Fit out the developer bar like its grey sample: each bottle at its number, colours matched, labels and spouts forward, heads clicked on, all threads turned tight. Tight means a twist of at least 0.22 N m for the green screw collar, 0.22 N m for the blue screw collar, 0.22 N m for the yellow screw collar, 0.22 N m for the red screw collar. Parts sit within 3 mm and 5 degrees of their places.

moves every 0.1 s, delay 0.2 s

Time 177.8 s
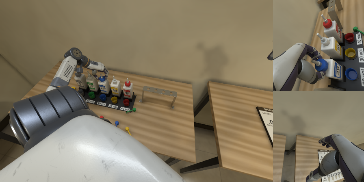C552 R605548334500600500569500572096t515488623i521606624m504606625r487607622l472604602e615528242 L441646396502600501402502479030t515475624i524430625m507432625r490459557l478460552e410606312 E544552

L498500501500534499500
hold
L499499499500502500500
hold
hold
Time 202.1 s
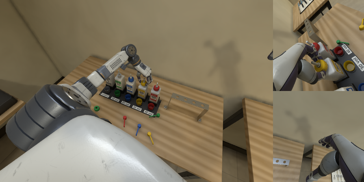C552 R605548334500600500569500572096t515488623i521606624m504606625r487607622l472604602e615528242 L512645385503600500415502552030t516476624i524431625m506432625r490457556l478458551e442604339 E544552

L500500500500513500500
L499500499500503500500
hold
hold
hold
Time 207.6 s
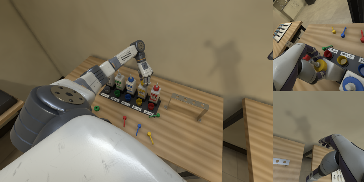C552 R605548334500600500569500572096t515488623i521606624m504606625r487607622l472604602e615528242 L512645386501600497449503586031t515477624i524431625m506430625r490457556l478458551e453596347 E544552

L500501499500454500500
L499499499500444500500
L498498499501442500500r500500503l500500503
L499499499501444500500t500501500i500499500r500501504l500501503e460513468
L501499499500445499500r500501507l501502506
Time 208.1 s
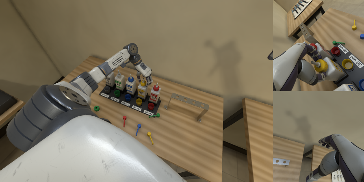C552 R605548334500600500569500572096t515488623i521606624m504606625r487607622l472604602e615528242 L512646385501600498411502545041t515481624i524425625m506425625r490458556l478459551e438601340 E544552

L502499500500447499500l500501503e483516471
L501500500501447500500r500500504l500500503
L501500499501446500500l500500502e515531470
L501500499501444500500r500500502
L501500500500442500500
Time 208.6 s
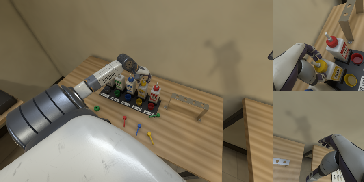C552 R605548334500600500569500572096t515488623i521606624m504606625r487607622l472604602e615528242 L512645385502600500415502448042t515482624i524424625m506424625r490459564l478460557e426609324 E544552

L502500501500441501500l500500501
L502500500500441501500
L502500500500441501500t500499500i500501500m500501500l501501501
L501500500500441502500t500496500i500504500m500505500
L502500499499442502500e567495506
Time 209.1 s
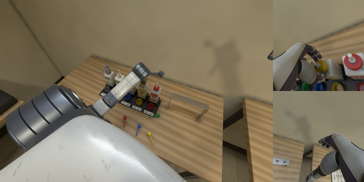C552 R605548334500600500569500572096t515488623i521606624m504606625r487607622l472604602e615528242 L512645385501600502505502400042t515482624i524424625m506424625r490459566l478460559e450626312 E544552

L502500499499457502500t500496500i500504500m500505500
L502500499500481501500t500497500i500504500m500505500
L500500499500511501500t500501500i500504500m500501499
L499500500499538500500t501499500i499500500m500501499
L499501499499554500500t501490498i499502499m500504498r500500499l500499499e440504498
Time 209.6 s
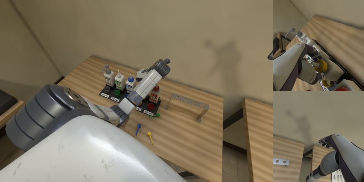C552 R605548334500600500569500572096t515488623i521606624m504606625r487607622l472604602e614528242 L512645385499600502576502435034t514478624i524429625m506430626r490459566l479461560e476626312 E544552

L499500499500559500500t501481496i499506498m500508498r500500497l500500497
L500500499500559500500t500479495i499509498m500511497
L500500500500559499500i499509498r500500497l501500497
L500500500500559499500i499510498m499512496r500500497
L500500500500559499500l501499498
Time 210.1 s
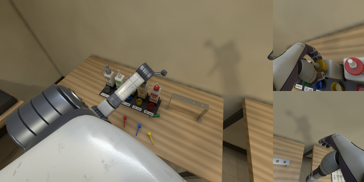C552 R605548334500600500569500572096t515488623i521606624m504606625r487607622l472604602e615528242 L512645385499600502496502400031t516476624i523430625m506430625r490460563l479461557e449625312 E544552

L499500500499556499500t499480494r500500497l500500498
L499500501499553499500
L500500502499552499500r500499497l500500498e494472529
L500500502499552499500
L500500502499554499500
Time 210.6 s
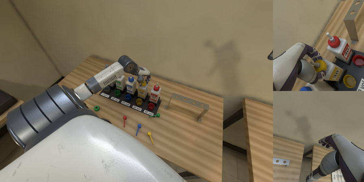C552 R605548334500600500569500572096t515488623i521606624m504606625r487607622l472604602e615528242 L512646385501600501411501454030t516476624i523431625m506431625r491460559l479461554e425608326 E544552

L500500502499556499500r499499498l500499499
L501500502499558499500
L501501501500560499500
L501500501499554499500t499480495r500499499l500499499
L501500501499533500500
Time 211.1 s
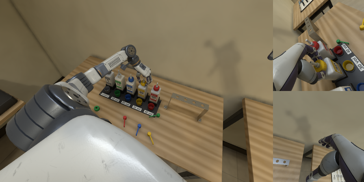C552 R605548334500600500569500572096t515488623i521606624m504606625r487607622l472604602e615528242 L512646386501600499414502550030t516476624i523431625m506431625r490458557l479460552e439600341 E544552

L501500500
hold
hold
Lt498486497i500505499m501508498
hold
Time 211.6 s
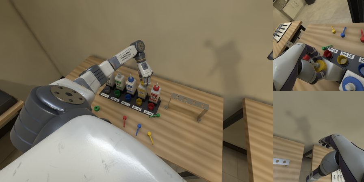C552 R605548334500600500569500572096t515488623i521606624m504606625r487607622l472604602e615528242 L512646386501600498449503586030t515476624i523432625m506431625r490457556l478459551e452596348 E544552

Lt499488497i499504499m500507498
Lt500495499i499502500m499503499
Lt501500500i500499500m499500500
Lt501502500i500497500m500498500
L500500500500498500500t501504500i500495500m500496500
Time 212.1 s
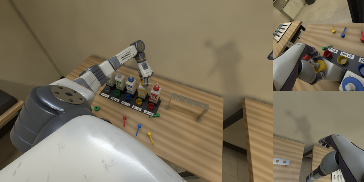C552 R605548334500600500569500572096t515488623i521606624m504606625r487607622l472604602e615528242 L512646386501600498449503586032t514478624i523431625m506430625r490457556l478459551e452596348 E544552

L501500500500479500500t500504500m500496500
L500500500500457500500r500500501l500500501
L498500500500445500500t500501500i500498500m500498500r500500503l500501503
L498499499500442500500r500501504e450513470
L499499499500442500500r500502507l501502505
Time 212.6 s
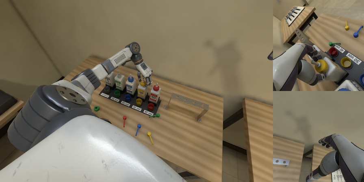C552 R605549334500600500569500572096t515488623i521606624m504606625r487607622l472604602e615528242 L512646386501600498419502558041t514482624i523426625m506425626r490457556l478459551e444598344 E544552

L501498499501446499500i500499500r500501504l500500503e471518466
L501499499501447499500r500499503l500500503e486525464
L501500499500447500500r500500502l500500502
L501500500501445500500e512530469
L500500500501444500500l501500501
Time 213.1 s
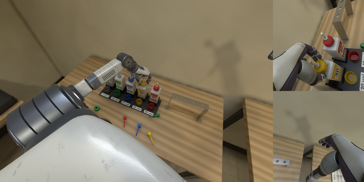C552 R605548334500600500569500572096t515488623i521606624m504606625r487607622l472604602e615528242 L512646385502600500408502461043t515482624i524424625m506424626r490458563l478460557e426607327 E544552

L500500500501442500500r500501501l501500501
L501499501501441501500r500501501
L502499500500440501500r500500501
L502499500500441501500l500501501
L501500500500442501500t500495500i500504500m500506499
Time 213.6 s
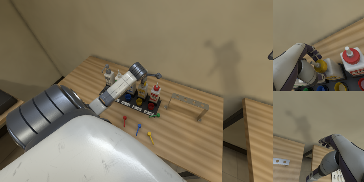C552 R605548334500600500569500572096t515488623i521606624m504606625r487607622l472604602e615528242 L512646386501600502489502401043t515482624i524424625m506424626r490460565l479460559e443624313 E544552

L501500500500441501500
L501500499499452502500i500504500m500505500
L501499499499476502500t500496500i500504500m500499500
L500500500500505501500t501501500i500504500e493500502
L499500500500533500500t501499500i500501500m500502500
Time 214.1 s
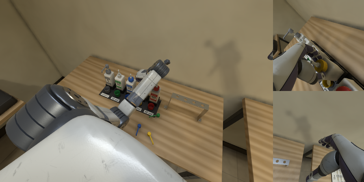C552 R605548334500600500569500572096t515488623i521606624m504606625r487607622l472604602e615528242 L512646385499600501575502434034t514478624i524428625m506429625r490460566l479461560e476626311 E544552

L498500499500551500500t501490498i499504499m500506499r500500499l500499498
L499500499500558500500t501481495i499507498m500509497r500500497l501500497e434500500
L500500499500560500500t501479495i499509498m500510497l501500497
L500500500500560500500t500480495i499510498m500511497r500500497l501499497
L500500500500559499500r500500497l501500497
